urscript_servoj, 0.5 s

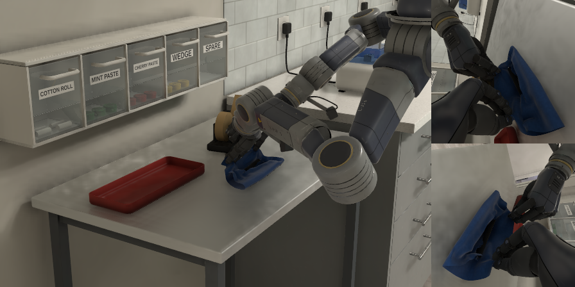R joints 29 78 -110 101 32 -33 7, 500 28 914, 59 -1 -81, 7 100 4, 0, tips 15 40 126, 25 49 125, 6 50 127, -10 43 56, -22 42 51. L joints 70 53 -92 104 74 -48 -75, 503 155 916, 60 -2 -80, -3 100 -4, 0, tips 16 -41 125, 23 -53 124, 7 -51 127, -10 -43 56, -22 -42 51. Torso joints 601. Base. Camera -152 1496 1443, 44 -84 -31, -89 -46 -1
servoj([0.5078, 1.3683, -1.9131, 1.7646, 0.5594, -0.5676, 0.1147]) # right
rq_move(255) # right
set_thumb([0.015, 0.040, 0.126]) # right
set_index([0.025, 0.049, 0.125]) # right
set_middle([0.006, 0.050, 0.127]) # right
set_ring([-0.010, 0.043, 0.056]) # right
set_little([-0.022, 0.042, 0.051]) # right
servoj([1.2273, 0.9291, -1.6089, 1.8111, 1.2917, -0.8330, -1.3096]) # left
rq_move(255) # left
set_thumb([0.016, -0.041, 0.125]) # left
set_index([0.023, -0.053, 0.124]) # left
set_middle([0.007, -0.051, 0.127]) # left
set_ring([-0.010, -0.043, 0.056]) # left
set_little([-0.022, -0.042, 0.051]) # left
set_torso([0.601])
set_base([0.000, 0.000, 0.0000])

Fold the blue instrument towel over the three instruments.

servoj([0.6865, 0.9228, -2.0065, 1.8487, -0.2751, -0.6949, 0.1563]) # right
set_thumb([0.016, 0.056, 0.121]) # right
set_index([0.022, 0.043, 0.123]) # right
set_middle([0.006, 0.042, 0.123]) # right
set_little([-0.021, 0.042, 0.051]) # right
servoj([1.6300, 0.7849, -2.0202, 1.9074, 1.2487, -0.4322, -1.7596]) # left
rq_move(254) # left
set_thumb([0.016, -0.054, 0.120]) # left
set_index([0.023, -0.051, 0.123]) # left
set_middle([0.006, -0.043, 0.122]) # left
set_little([-0.021, -0.042, 0.051]) # left
set_torso([0.603])
